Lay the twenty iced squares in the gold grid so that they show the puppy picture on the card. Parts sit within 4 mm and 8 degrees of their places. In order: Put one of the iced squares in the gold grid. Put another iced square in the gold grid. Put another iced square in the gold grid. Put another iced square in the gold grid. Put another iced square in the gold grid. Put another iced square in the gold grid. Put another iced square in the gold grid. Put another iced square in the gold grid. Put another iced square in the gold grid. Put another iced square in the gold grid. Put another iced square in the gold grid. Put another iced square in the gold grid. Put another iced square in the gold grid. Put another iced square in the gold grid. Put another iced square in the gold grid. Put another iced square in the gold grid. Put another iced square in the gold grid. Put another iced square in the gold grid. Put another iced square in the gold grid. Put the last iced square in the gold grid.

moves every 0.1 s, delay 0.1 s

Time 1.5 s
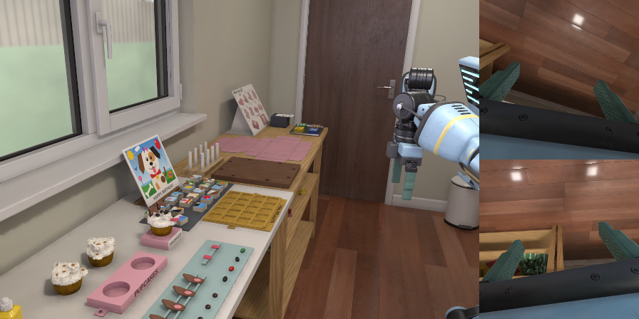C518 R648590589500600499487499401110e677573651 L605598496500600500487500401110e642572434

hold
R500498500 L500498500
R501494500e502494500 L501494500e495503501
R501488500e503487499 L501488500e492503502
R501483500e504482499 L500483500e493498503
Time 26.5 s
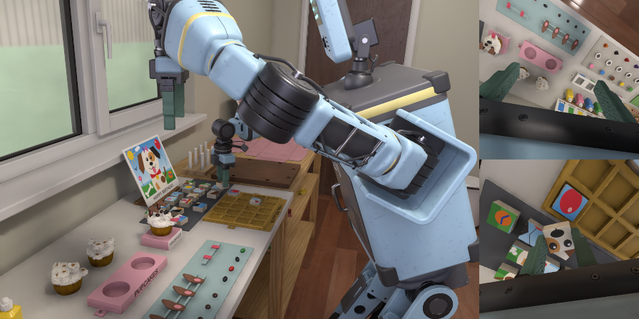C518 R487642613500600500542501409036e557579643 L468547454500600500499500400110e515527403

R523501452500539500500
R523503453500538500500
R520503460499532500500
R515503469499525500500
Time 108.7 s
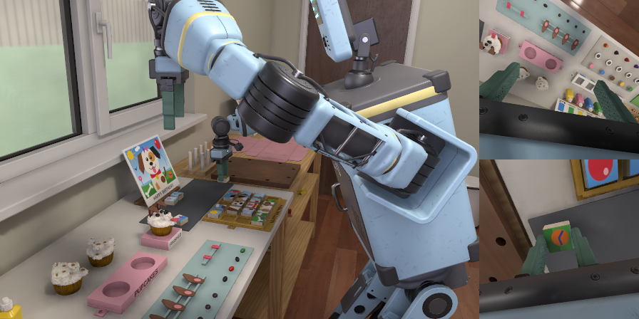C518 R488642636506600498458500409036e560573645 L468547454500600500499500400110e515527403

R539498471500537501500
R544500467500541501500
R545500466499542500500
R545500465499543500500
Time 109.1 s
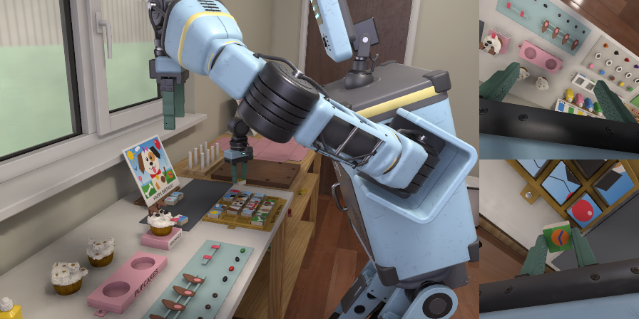C518 R504642624503600496419500441036e571568648 L468547454500600500499500400110e515527403

R545500466499543500500
R545501466499543500500e528483500
R542502468499541500500
R533502474499533500500
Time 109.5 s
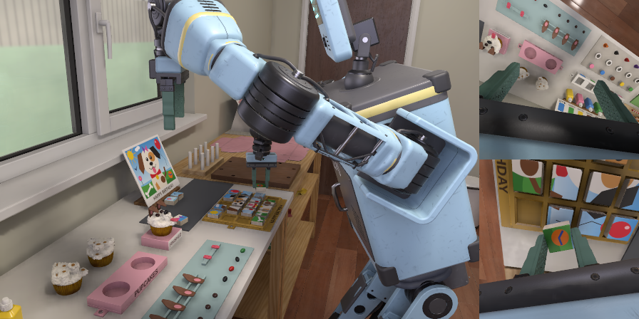C518 R526642609499600494400499507036e586558649 L468547453500600500499500400110e515527403

R525503481500524499500
R513502490500514500500
R504501497
hold
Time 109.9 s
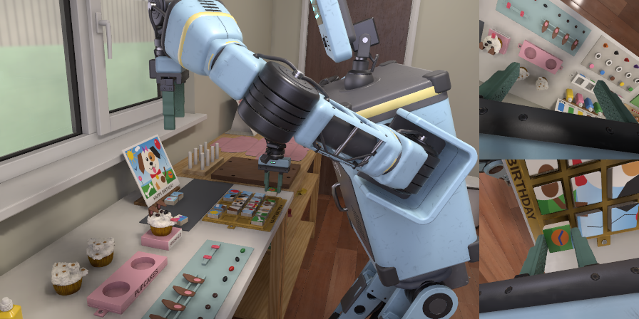C518 R533643604498600495405499531036e589555648 L468547453500600500499500400110e515527403

hold
R500509500500499499500
R501517500
R501517500
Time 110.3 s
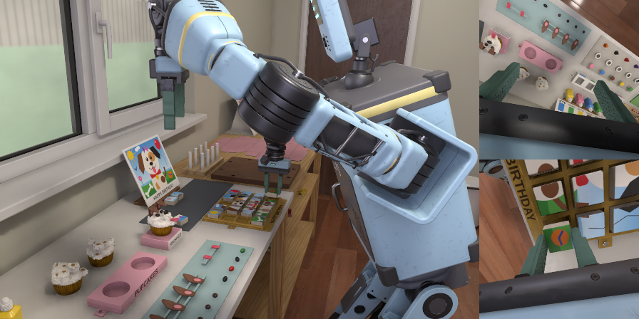C518 R533647604499600495404500530036e587557649 L468547453500600500499500400110e515527403

R500511500
R500506500
R500503501500500500504
hold
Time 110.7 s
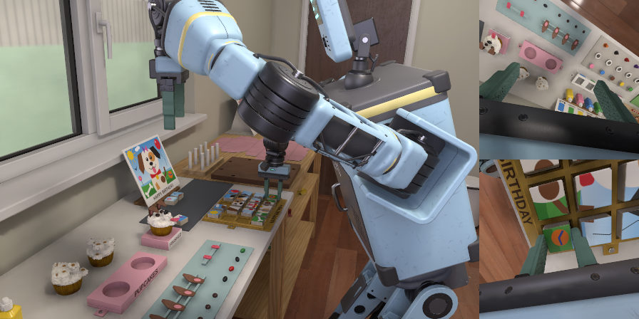C518 R533650604499600495404500530037e586558649 L468547454500600500499500400110e515527403

R500499500
R500491500
R498482500
R487481501
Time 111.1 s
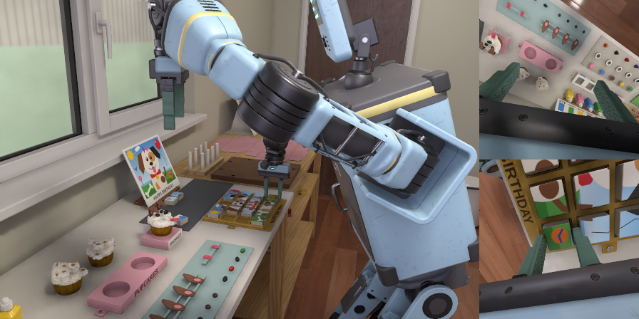C518 R533648604499600495404500530040e587558649 L468547454500600500499500400110e515527403

R474486501500500500506
R459493502501499500500
R447498503
R442501503501500500500
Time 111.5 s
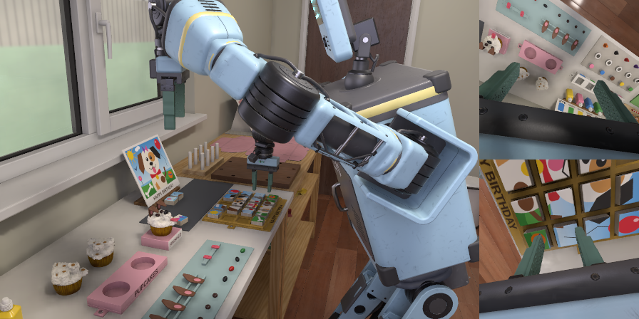C518 R516643604499600495404500529046e577564649 L468547454500600500499500400110e515527403

R440501502501500500500
R440500502502500500500
R440500503502500500500e453520486
R440500503502500500500
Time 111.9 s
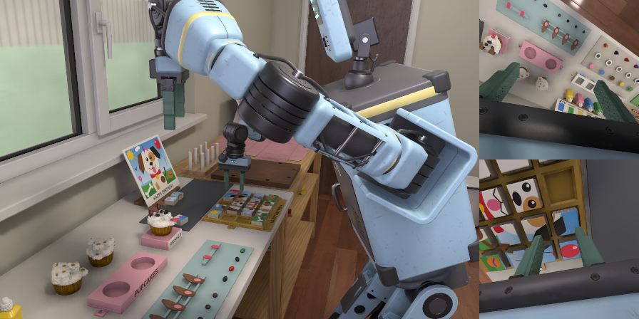C518 R493643604499600496404500529046e562574645 L468547454500600500499500400110e515527403

R440500503502499500500
R440501503
R440501504502500501500
R443501504502500501500
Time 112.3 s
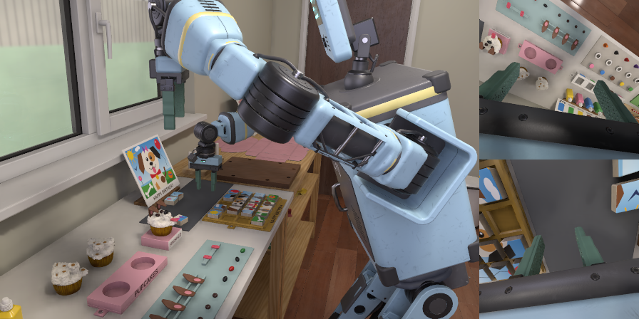C518 R464643605500600498404501528046e536582632 L468547454500600500499500400110e515527403

R446502503502500500500e455502464
R455502503e462498466
R466502503502499501500e472497472
R481502503
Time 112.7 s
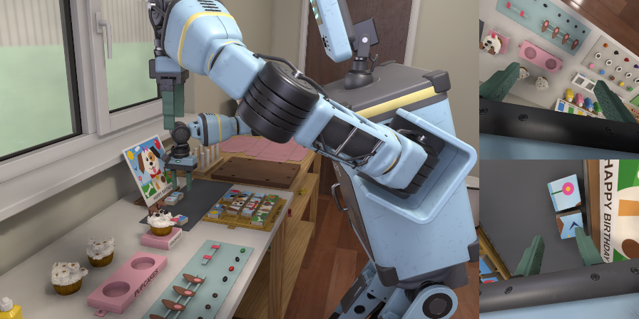C518 R445643605501600499404501528046e520582617 L468547453500600500499500400110e515527403

hold
hold
R500500501
R500502500
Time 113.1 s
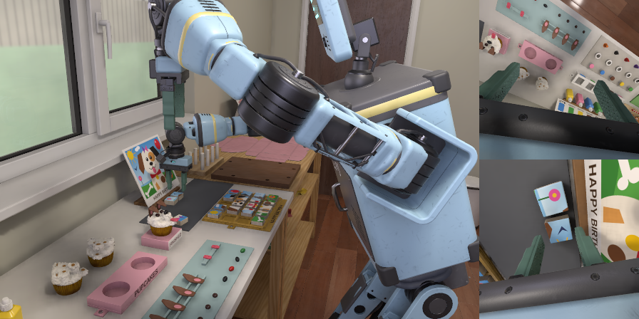C518 R443644606500600500404500527046e519582616 L468547454500600500499500400110e515527403

R500510500
R500519500500501500497
R499517501
R499508501
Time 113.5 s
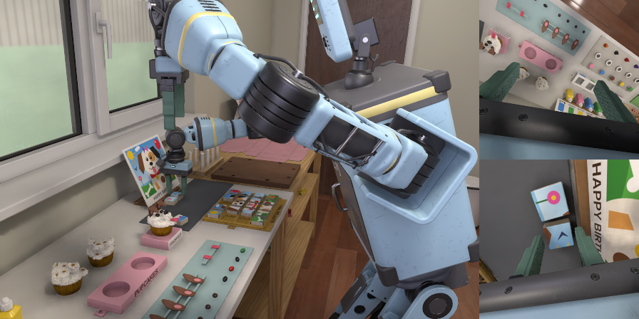C518 R443650606500600500404500528043e519584614 L468547454500600500499500400110e515527403

R500502500500500500497
hold
R500500500500500500497
hold
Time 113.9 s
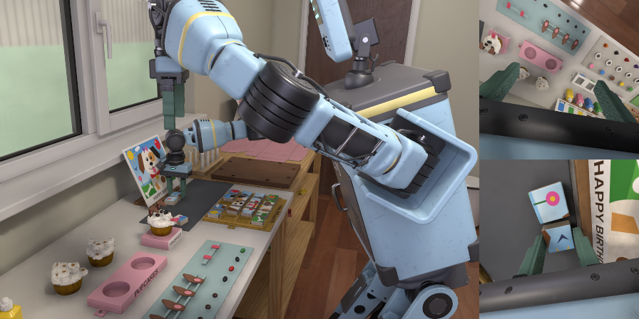C518 R443650606500600500404500528038e519585614 L468547454500600500499500400110e515527403

R500500500500500500497
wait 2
R500499500
R500490500
R501480499500499500500
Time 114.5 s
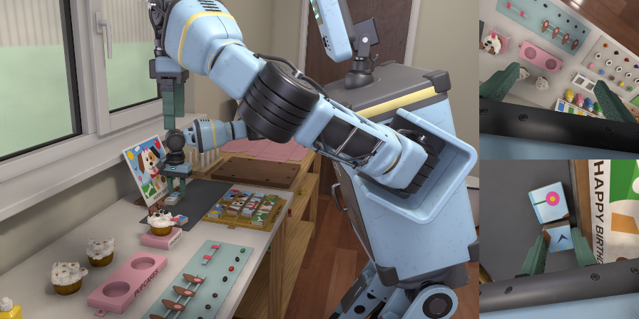C518 R443650606500600500404500528036e519584614 L468547454500600500499500400110e515527403

R508480492500492500500
R519486484500483500500
R530493473500473500500
R539498465500465499500e521499521
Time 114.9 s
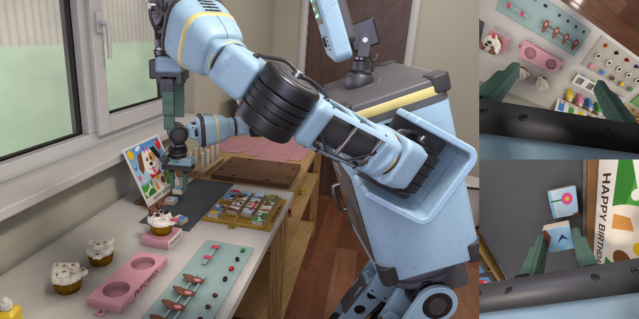C518 R448642601499600500401499511036e524582621 L468547453500600500499500400110e515527403

R545500460500460499500e520498519
R546500459499458499500e517499515
R546501459499458499500e513500511
R546501459499459499500
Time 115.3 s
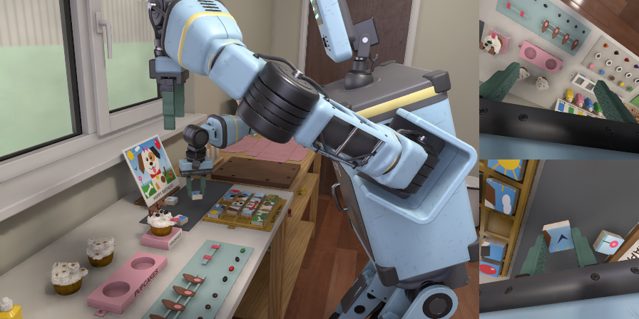C518 R468642584499600501412500453036e532582628 L468547453500600500499500400110e515527403

R545501459500459499500
R542502461500460499500
R536503467499467499500
R526503476499476499500
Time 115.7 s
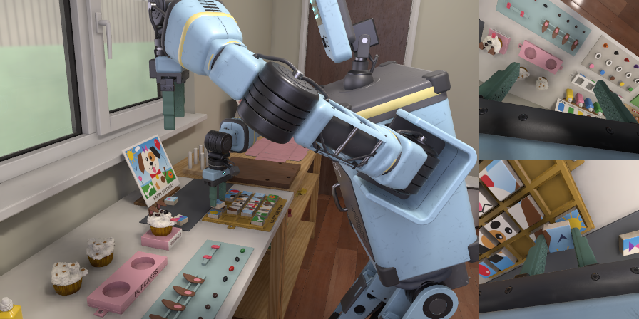C518 R487643568499600501454500411036e533584629 L468547453500600500499500400110e515527403

R515502486500487499500
R505501495500496500500
hold
hold
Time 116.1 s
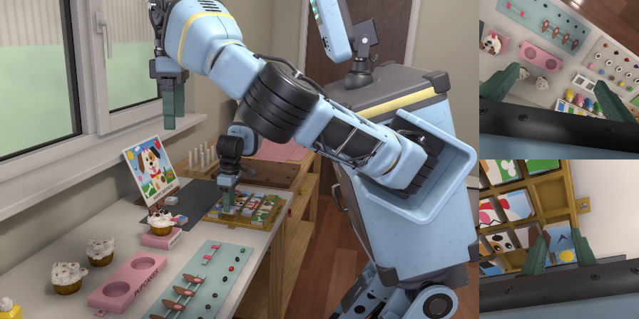C518 R493643563499600500470500405036e533584629 L468547454500600500499500400110e515527403

R499509501
R499517501
R500516500
R500511500e499501499
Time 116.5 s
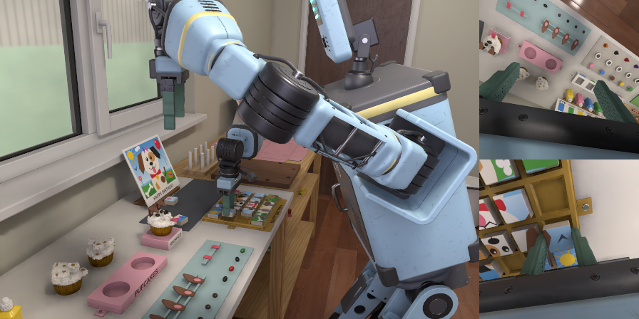C518 R493648563500600500470500405036e533587628 L468547454500600500499500400110e515527403

R500506500
R500502500500500500504
hold
R500499500
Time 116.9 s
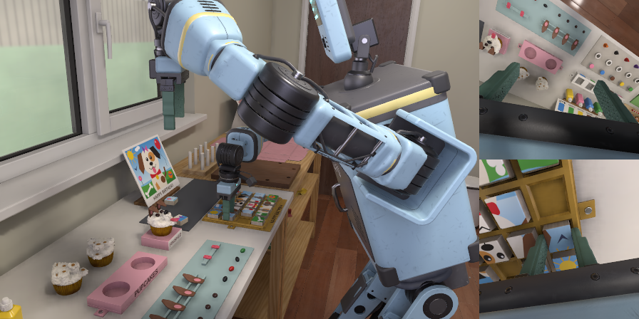C518 R493650563500600500470500405040e533586628 L468547453500600500499500400110e515528403

R500491500
R498482501
R489482507
R479487513500500499506
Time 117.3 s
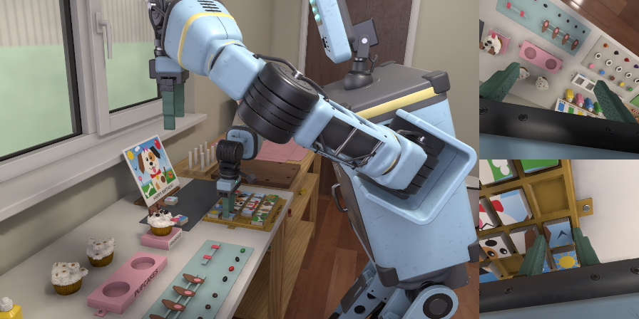C518 R492646563499600500470500405040e533585628 L468547454500600500499500400110e515528403

R466493521500499499500
R457498527500498500500
R453500530500498500500
R451500530501498500500e486495489
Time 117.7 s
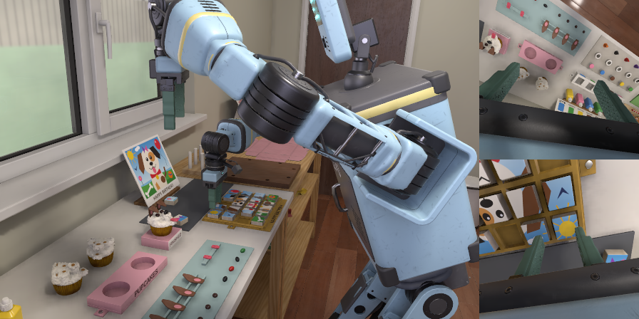C518 R476643573500600500471500404046e530582627 L468547454500600500499500400110e515528403

R450500530501498501500e483494486
R450500531501498501500
R452502531501498500500
R455502528500498500500
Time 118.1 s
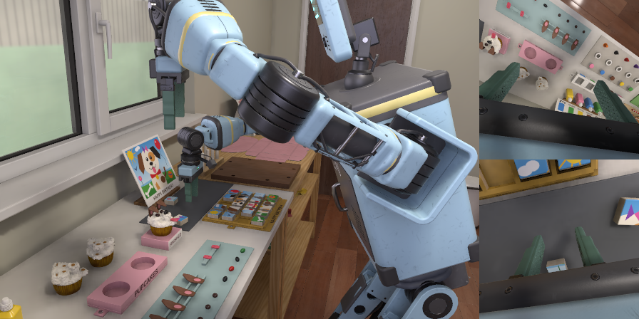C518 R457643584500600500474500403046e524581621 L468547453500600500499500400110e515527403

R463503523500498501500
R472502517501498501500
R485501509
hold
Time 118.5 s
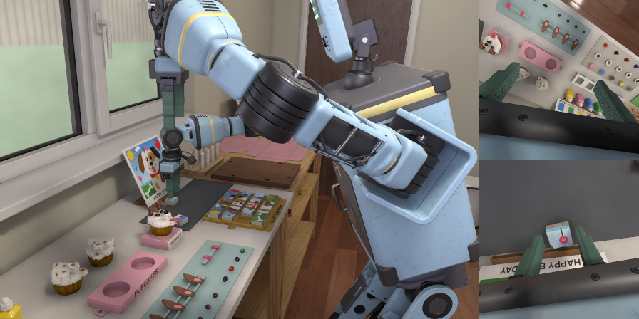C518 R440643594501600500477500403046e514581609 L468547454500600500499500400110e515527403

hold
hold
R499512500
R499522500500500500497
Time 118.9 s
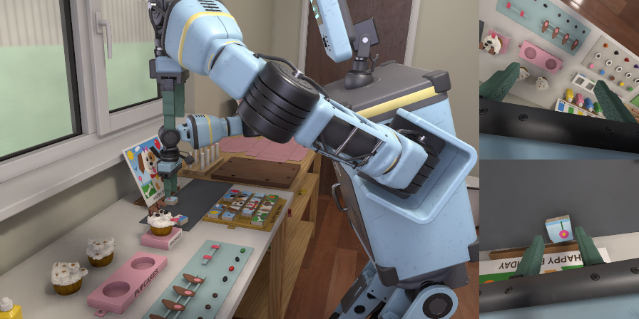C518 R440644594500600500477500403046e514581609 L468547454500600500499500400110e515527403

R500518499
R500507500500501500497
hold
R500501500500500500497
